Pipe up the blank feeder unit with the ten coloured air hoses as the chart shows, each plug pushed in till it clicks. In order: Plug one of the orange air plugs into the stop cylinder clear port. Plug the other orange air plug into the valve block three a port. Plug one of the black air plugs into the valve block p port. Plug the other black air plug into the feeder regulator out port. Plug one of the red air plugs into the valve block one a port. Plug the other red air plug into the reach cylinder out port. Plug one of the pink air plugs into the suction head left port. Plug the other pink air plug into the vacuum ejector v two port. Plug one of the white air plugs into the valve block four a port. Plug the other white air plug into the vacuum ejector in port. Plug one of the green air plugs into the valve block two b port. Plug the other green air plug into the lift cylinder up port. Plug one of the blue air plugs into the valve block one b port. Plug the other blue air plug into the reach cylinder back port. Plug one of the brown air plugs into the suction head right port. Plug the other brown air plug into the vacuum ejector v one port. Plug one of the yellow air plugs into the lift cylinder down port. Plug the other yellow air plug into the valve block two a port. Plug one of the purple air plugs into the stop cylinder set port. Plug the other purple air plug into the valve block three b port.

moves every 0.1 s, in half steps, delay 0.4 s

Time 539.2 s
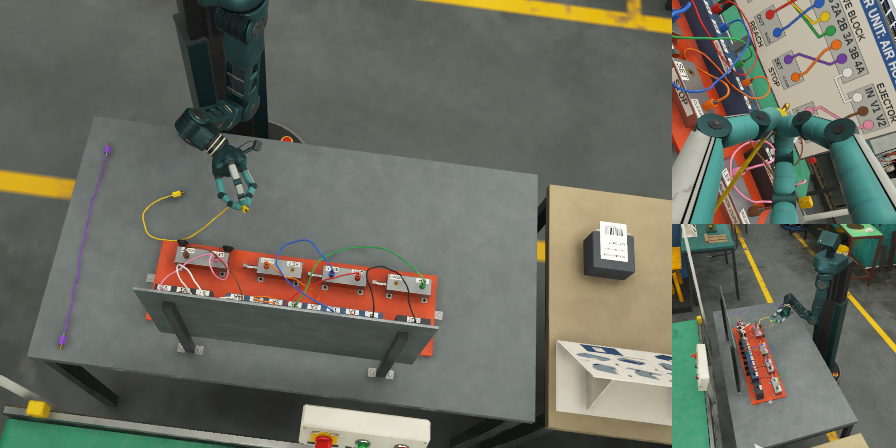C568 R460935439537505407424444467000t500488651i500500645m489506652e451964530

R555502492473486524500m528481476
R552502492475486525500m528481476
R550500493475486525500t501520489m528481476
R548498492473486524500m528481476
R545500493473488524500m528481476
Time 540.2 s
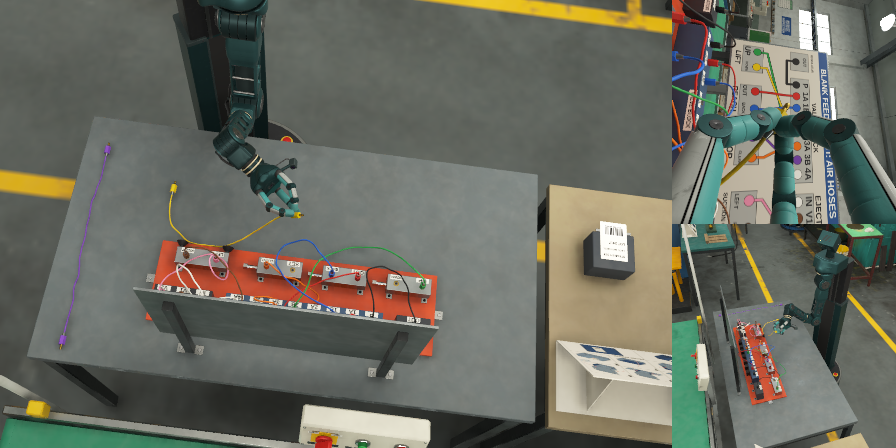C568 R491934435563484424466406491000t500488651i500500645m489506652e455964531

R540498495472490526500m528481475
R538500494473490524500m528481475
R538500494473490524500m528481476
R538500494472490526500m528481476
R536498493472490526500m528481476
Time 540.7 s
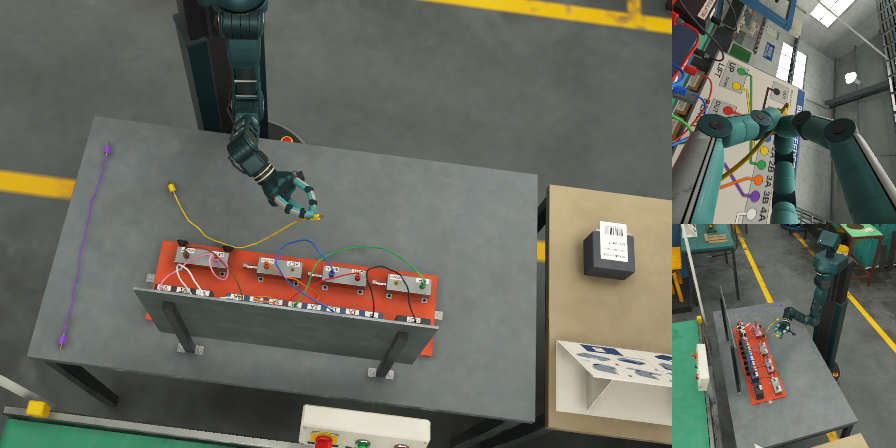C568 R504934433576482437491402517000t500488651i500500645m489506652e456964527

R535498494472490526500t501520488m528481475
R536500493473490524500t501520488m528481475
R536500493473492524500m528481476
R536500493472492526500m528481476
R536500493472492526500m528481476
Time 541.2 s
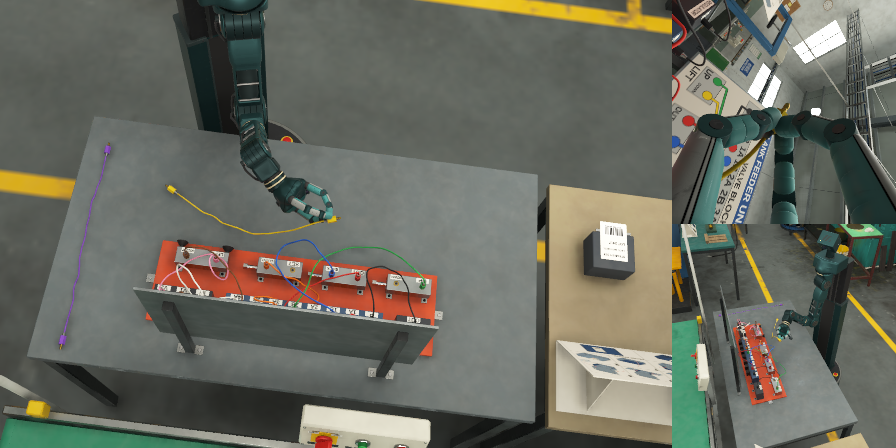C568 R514934431585486450510410542000t500488651i500500645m489506652e458963522

R535500490472492526500m528481476
R535500490472492526500m528481476
R535500490474492527500m528481476
R537500491474492527500m528481476
R536502488474492527500m528481476
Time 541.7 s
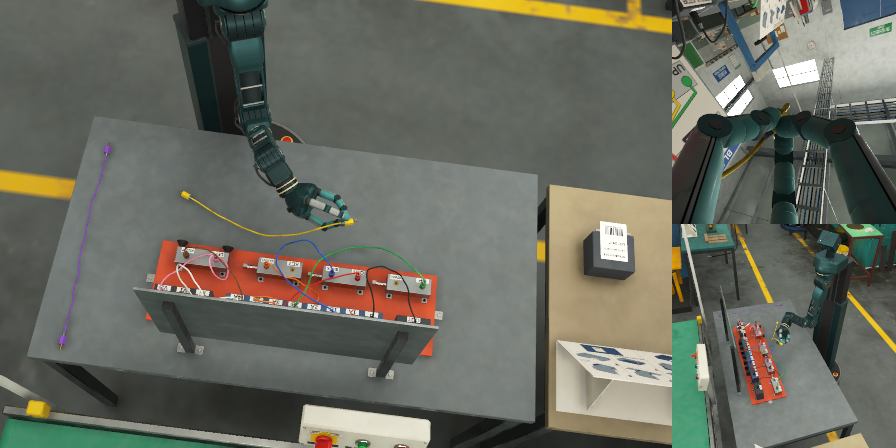C568 R524934430591495459525428565000t500488651i500500645m489506652e462962517

R537502486472492526500m528481476
R537504486474492527500m528481476
R536504485474492527500t500522486i484491486
R535506483473492528500
R536506481475494529500
